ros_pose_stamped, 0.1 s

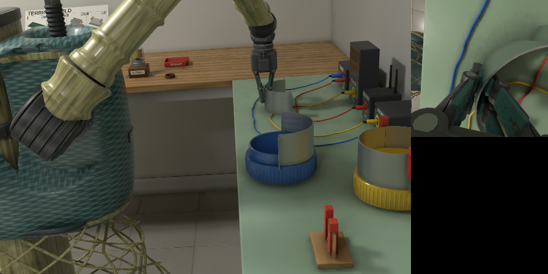R 572 336 46, 0 0 -100, 100 -2 0, 6. Camera 516 -1275 537, -9 93 -36, 100 6 -8
pose: {position: {x: 0.5721, y: 0.3363, z: 0.0459}, orientation: {x: 0.715, y: 0.700, z: 0.000, w: 0.002}}
gripper: {position: 0.0057}

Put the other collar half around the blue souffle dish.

pose: {position: {x: 0.5724, y: 0.3358, z: 0.0520}, orientation: {x: 0.715, y: 0.700, z: 0.000, w: 0.002}}
gripper: {position: 0.0000}
